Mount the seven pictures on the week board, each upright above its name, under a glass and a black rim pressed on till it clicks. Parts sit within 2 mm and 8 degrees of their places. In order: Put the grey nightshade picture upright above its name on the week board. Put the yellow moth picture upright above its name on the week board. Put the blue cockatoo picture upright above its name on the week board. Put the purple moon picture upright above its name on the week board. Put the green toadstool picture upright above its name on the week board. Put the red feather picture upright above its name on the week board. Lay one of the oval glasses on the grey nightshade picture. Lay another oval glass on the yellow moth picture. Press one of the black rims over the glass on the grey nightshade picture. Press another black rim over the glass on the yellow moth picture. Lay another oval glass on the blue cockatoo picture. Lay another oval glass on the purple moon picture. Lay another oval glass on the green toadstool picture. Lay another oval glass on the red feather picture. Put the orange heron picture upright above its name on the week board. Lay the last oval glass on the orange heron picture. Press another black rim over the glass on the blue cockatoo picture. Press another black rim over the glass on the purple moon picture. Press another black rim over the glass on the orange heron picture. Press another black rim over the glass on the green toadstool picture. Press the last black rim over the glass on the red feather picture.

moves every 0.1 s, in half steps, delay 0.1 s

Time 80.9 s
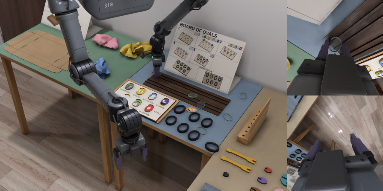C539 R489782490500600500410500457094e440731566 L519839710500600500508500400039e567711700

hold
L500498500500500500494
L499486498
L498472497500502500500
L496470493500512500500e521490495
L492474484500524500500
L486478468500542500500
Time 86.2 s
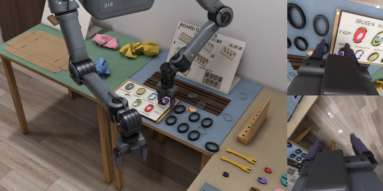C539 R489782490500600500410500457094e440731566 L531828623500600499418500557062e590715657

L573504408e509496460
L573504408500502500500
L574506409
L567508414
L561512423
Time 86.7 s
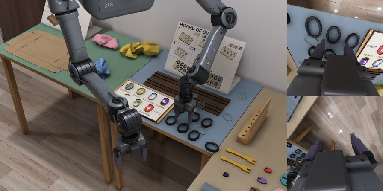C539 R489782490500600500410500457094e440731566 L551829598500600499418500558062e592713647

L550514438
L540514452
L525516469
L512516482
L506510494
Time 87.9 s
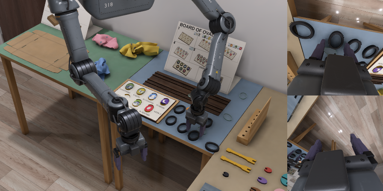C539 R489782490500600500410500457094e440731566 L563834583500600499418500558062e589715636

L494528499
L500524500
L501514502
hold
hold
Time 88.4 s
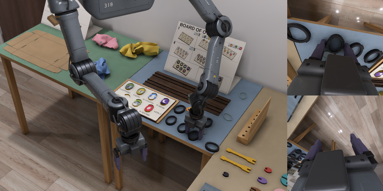C539 R489782490500600500410500457094e440731566 L562840584500600500418500558062e585718634

hold
L499500498500500500480
hold
hold
hold
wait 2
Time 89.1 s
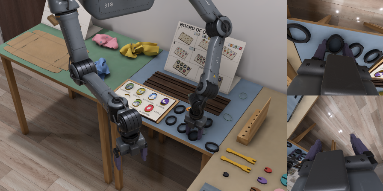C539 R489782490500600500410500457094e440731566 L562840583500600500418500558053e585718634

L500492500
L501476502e517486503
L490466517
L467464541
L442470568
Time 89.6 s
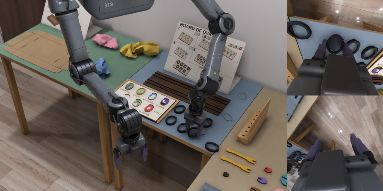C539 R489782490500600500410500457094e440730566 L560835586500600500418500558053e588716635

L428476582
L420484590
L420488592e499502544
L420490592500498500500e497504538
L421494590e490508536
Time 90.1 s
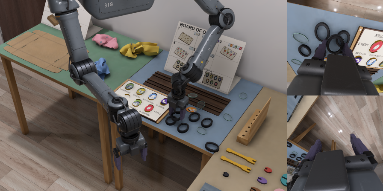C539 R489782490500600500410500457094e440730566 L540829609500600500418500557053e590715649

L418496594e485510534
L418496594e481512529
L420498592e478516522
L420498592e476520514
L420500592e468524507
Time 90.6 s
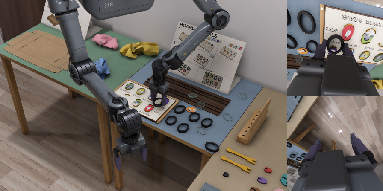C539 R489782490500600500410500457094e440731566 L517828635501600500418500557053e586718658

L420502592e461528500
L420502592500498500500e451534495
L421504590e441536494
L424506587e433536497
L426508584e430534504
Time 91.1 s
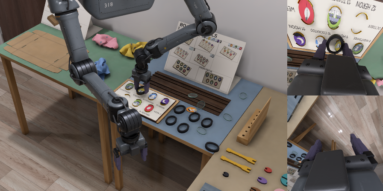C539 R489782490500600500410500457094e440731566 L495829661501600500417500556053e574726658

L437510574e433528509
L449510561e443520512
L465512541e456514513
L478516525
L489514512
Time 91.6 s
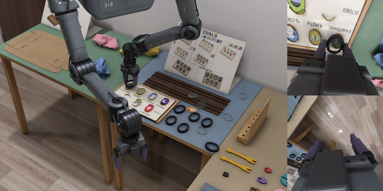C539 R489783490500600500410500457094e440730566 L481832677501600500417500556053e557733660

L498508504
L500504500
hold
hold
hold
L500506500
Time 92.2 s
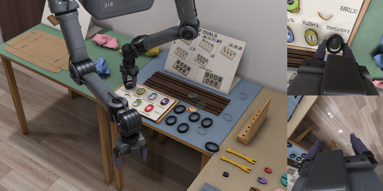C539 R489782490500600500410500457094e440731566 L480834678501600500417500556053e555734661

L498512501500498500500
L497514499
L499514498
L502512499
L500510500
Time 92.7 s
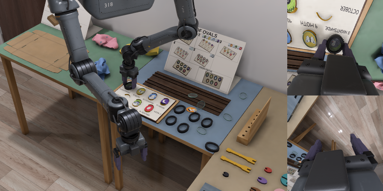C539 R489782490500600500410500457094e440731566 L480837678501600500417500555053e553734662

L501512502
L501514502
L501516502
hold
hold
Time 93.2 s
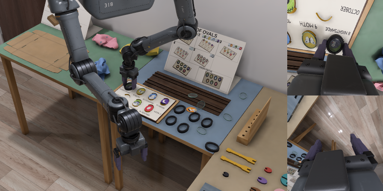C539 R489783490500600500410500457094e440730566 L480838678501600500417500555054e553734662

hold
L501506502
L501500502
hold
hold
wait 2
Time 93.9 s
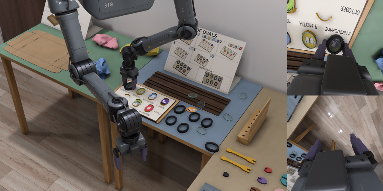C539 R489782490500600500410500457094e440731566 L480838678501600500417501555053e553734662

hold
L501500502501500502510
L501500502501500502509
hold
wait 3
L499492498500500500500
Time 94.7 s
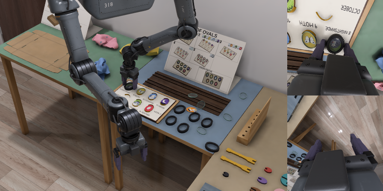C539 R489782490500600500410500457094e440731566 L480838678500600500417500555062e553734663

L499478498
L515470487499500498500
L545472467
L574478448e578474479
L590484437e589464481
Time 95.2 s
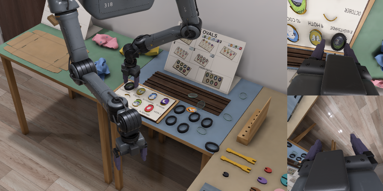C539 R489782490500600500410500457094e440731566 L484832675501600500417501555062e560732660

L596490431e591456492
L598492431e585452501
L598494431e576448502
L599496429e567448503
L599498429e557450503
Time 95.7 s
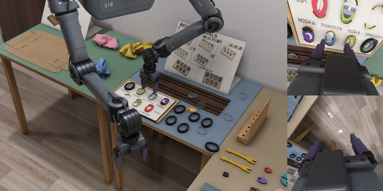C539 R489782490500600500410500457094e440731566 L511829656501600500417501555062e583720658

L598500431e550454500
L598500431501502502500e543456495
L597502430e537460490
L600502430500500500500e532466486
L598504431e528470484
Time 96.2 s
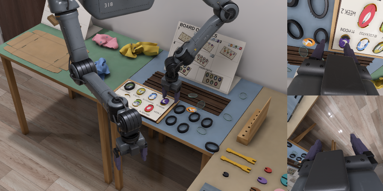C539 R489782490500600500410500457094e440730566 L538828637500600500417500556062e596708657

L598504431e521474481
L597506430e516480477
L594508432e512486475
L588510438e508492473
L577512446
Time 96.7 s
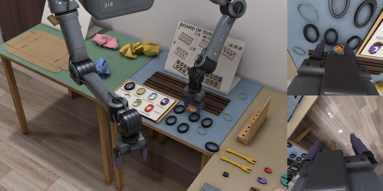C539 R489782490500600500410500457094e440731566 L565830618500600500417500556062e602701652

L561512454
L542514469
L527516482
L513514491
hold
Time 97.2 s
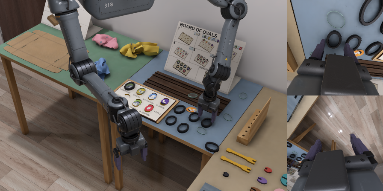C539 R489782490500600500410500457094e440731566 L580834607500600500417500556062e601702646

hold
hold
L500514500
L500526500
L497528499
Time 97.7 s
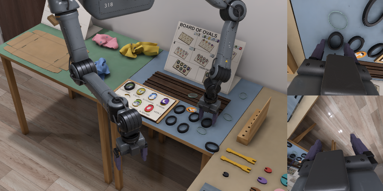C539 R489782490500600500410500457094e440731566 L581836607500600500417500556062e600703645

L500522500
L500512500
L498504501
hold
hold
L502500499500500500480
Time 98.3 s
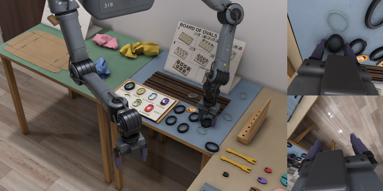C539 R489782490500600500410500457094e440731566 L580840607500600500417500556062e598707643

hold
hold
hold
hold
hold
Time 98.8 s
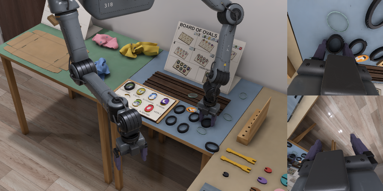C539 R489782490500600500410500457094e440731566 L581840606500600500417500556054e598707643

L498498501
L498486501
L496472505
L478464517
L451464535
L425470553e509486528
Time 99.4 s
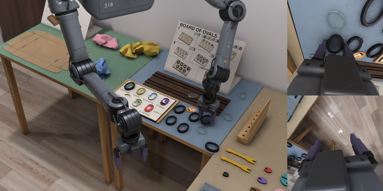C539 R489782490500600500410500457094e440731566 L578835608500600500417500556053e600703647

L413478564
L407484565
L405490566
L405492566
L405494566e481522515
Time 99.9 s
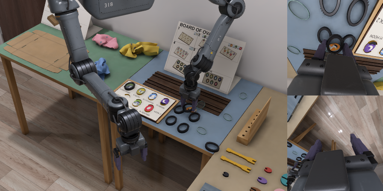C539 R489782490500600500410500457094e440730566 L555829625500600500417500556053e600703655

L404496569
L406498568
L404500569
L405500566e459542504
L405502566e453546495
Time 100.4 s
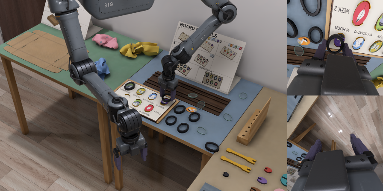C539 R489782490500600500410500457094e440730566 L529828644500600500417500556053e593711659

L407506565
L413508564
L423508557
L436510545
L449514535
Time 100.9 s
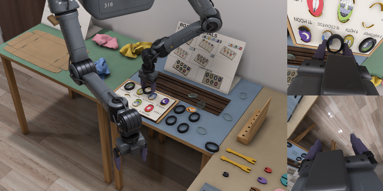C539 R489782490500600500410500457094e440731566 L504830661500600500417500556053e578724659

L467516522
L483514514
L494510506e489506495
L498506501
hold
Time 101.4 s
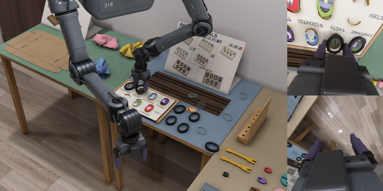C539 R489782490500600500410500457094e440731566 L496834667500600500417500556053e570728659

hold
hold
L502508499
L502514499
L500514500
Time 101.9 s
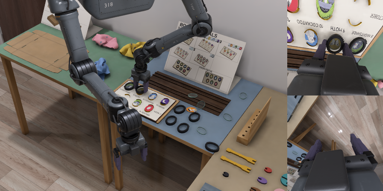C539 R489782490500600500410500457094e440731566 L496835667500600500417500556053e569728659

L498514501
L498512501
L500510500
L500512500
L500516500
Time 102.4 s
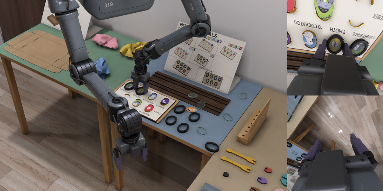C539 R489782490500600500410500457094e440730566 L496837667500600500417500556053e568729660

hold
hold
hold
L501506502
L501500502
hold
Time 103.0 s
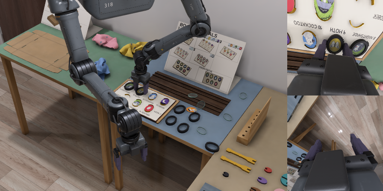C539 R489783490500600500410500457094e440731566 L496838667500600500417500556053e568729660

hold
hold
L501500502500500500510
L501500502500500500507
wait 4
L499492498
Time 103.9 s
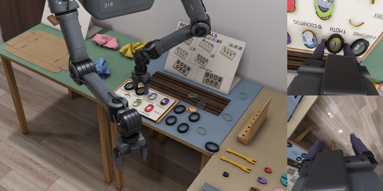C539 R489782490500600500410500457094e440731566 L496838667500600500417500556060e568729660

L501476497
L522466497500504500500
L555464496498512501500
L589470493494518502500e574450517
L611478490494522502500e581434542
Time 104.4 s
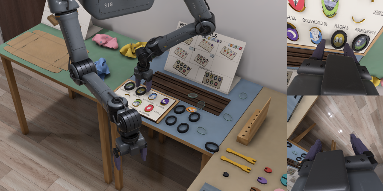C539 R489782490500600500410500457094e440731566 L502831666500600500420500559060e575725659

L620486492494526502500e580426540
L625492488492526503500e572426524
L625498488491526501500e561426526
L625502488493526500500e550430524
L620506492493524500500e542438513
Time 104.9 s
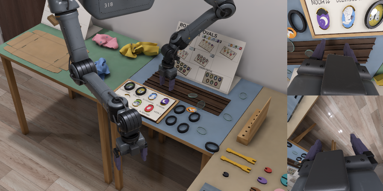C539 R489782490500600500410500457094e440731566 L535827663498600493436504577060e595706668

L615508488493522500500e534450504
L598512492494520502500e523462502
L580516494496518501500e513478498
L557518495497512499500
L531520496497506499500
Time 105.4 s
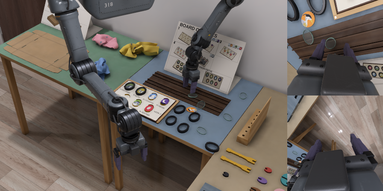C539 R489782490500600500410500457094e440730566 L564830661495599488453508588060e603694669

L513516498
hold
hold
L501500502
hold
L500500500500500500488
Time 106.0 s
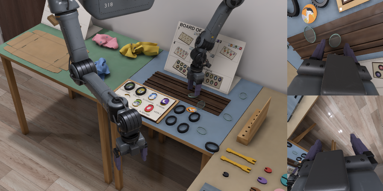C539 R489782490500600500410500457094e440731566 L568833661495599487455510589060e603695669

hold
hold
hold
L500504500498504501500
L500508500494508506500
L499512498491510508500
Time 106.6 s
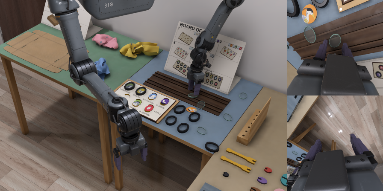C539 R489782490500600500410500457094e440731566 L568834660495599486457510589048e603695669

L498514497491510508500
L497516495493506504500
L499518496
L499516496
hold
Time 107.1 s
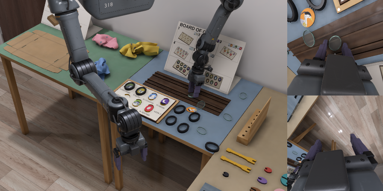C539 R489782490500600500410500457094e440731566 L568838660489597481462513591048e601698668

hold
hold
L500500500500500500486
hold
hold
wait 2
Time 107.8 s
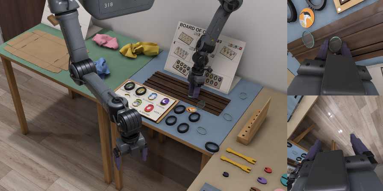C539 R489782490500600500410500457094e440731566 L568839659489597481462513591039e601699668

hold
L499492503
L501476504500500500494
L485464503503494501500
L453460498507484500500
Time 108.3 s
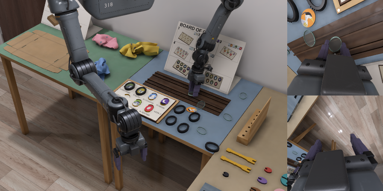C539 R489782490500600500410500457094e440731566 L567835660489598481461513591039e602697669

L418466493511476498500
L393476492513470498500e486526490
L381488491513464498500
L377496489514462496500
L379502492514464496500
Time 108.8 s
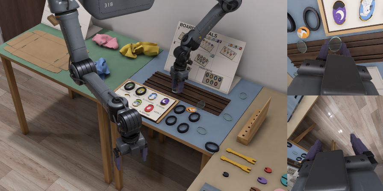C539 R489782490500600500410500457094e440730566 L542828658494599490438504578039e600700668

L386506492512468497500
L403512493511472495500e442562486
L423518494508476494500e445554486
L447520492505484497500
L471522500504492499500
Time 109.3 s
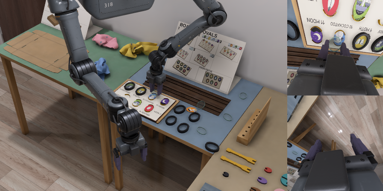C539 R489782490500600500410500457094e440731566 L515832656500600499419501558039e585717665

L490518499502496499500
L497510499500498500500
L499504498
L500502500
hold
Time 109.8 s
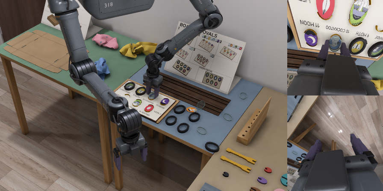C539 R489782490500600500410500457094e440731566 L512835656500600500417500556039e580721665

hold
L500508500
L502516499498502501500
hold
L500502500
hold
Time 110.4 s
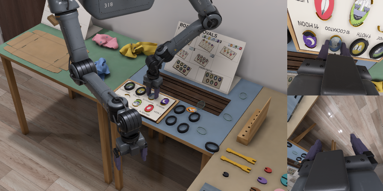C539 R489782490500600500410500457094e440731566 L512837656500600500418500557039e579722665

hold
L500502500500500500510
hold
hold
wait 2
L500500500
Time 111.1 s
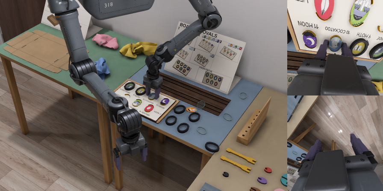C539 R489782490500600500410500457094e440731566 L512837656500600500418500557049e579722665

L500496500
L500484500
L506472498
L533466492503500498500
L563466482507500496500
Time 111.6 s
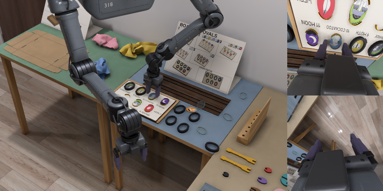C539 R489782490500600500410500457094e440731566 L513833656500600500418500557049e581720665

L589474474509502492500
L604484471512502492500e546456500
L611490468512502492500
L615494466512502492500
L613500467513500491500
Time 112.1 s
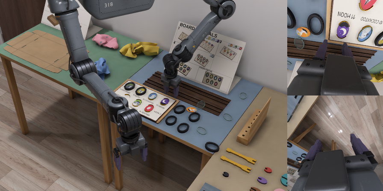C539 R489782490500600500410500457094e440730566 L540827648507599509419501558049e593709667

L611504468513500491500
L604508471512502492500
L593512474512502492500
L576514477509500492500
L558518483506500494500
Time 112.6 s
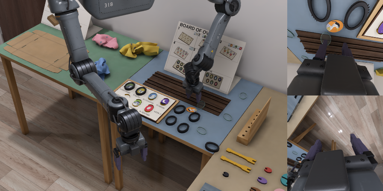C539 R489782490500600500410500457094e440730566 L568829640515597520419501559049e598705663

L537520490
L518518495502500499500
L506510498
hold
hold
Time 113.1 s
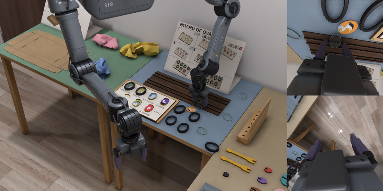C539 R489782490500600500410500457094e440730566 L575833638517596522419501559049e597706660

L501512502502498499500
L503524505502496499500e491514487
L502526506
L504522507500498500500
L502514506
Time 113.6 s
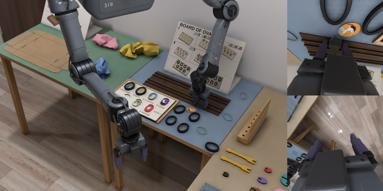C539 R489782490500600500410500457094e440731566 L576838639517596523418501557049e595709658

hold
hold
L502500499500500500485
hold
hold
hold
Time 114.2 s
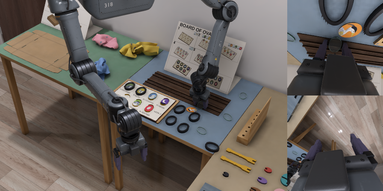C539 R489782490500600500410500457094e440731566 L576839639517596523418500557049e595709658

hold
hold
L500498500
L496486498500500500494
L491472497
L473462499497500502500
